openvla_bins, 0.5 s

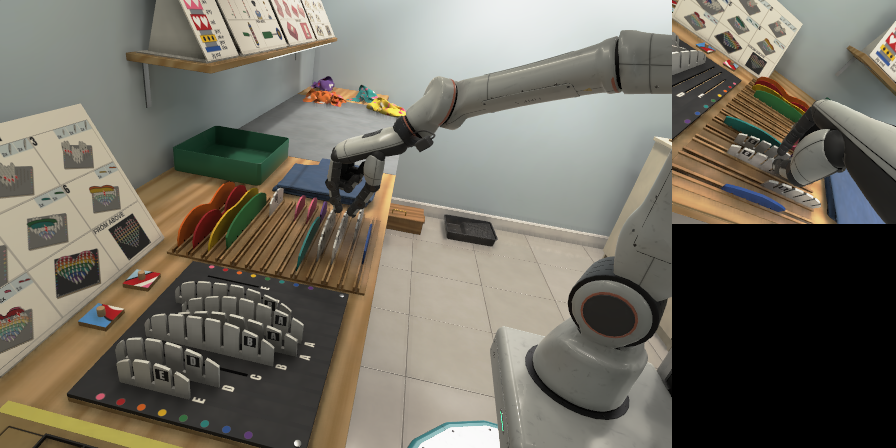R 21 -38 900, -21 86 47, -94 -30 14, 0, tips 21 51 176, 23 81 178, 9 62 106, -14 57 93, -31 56 84. Base. Camera 1302, 12 -88 -46

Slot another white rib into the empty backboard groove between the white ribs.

127 132 129 127 128 127 0 128 128 128 128 128 128 128 128 128 128 128 128 128 128 128 128 128 128
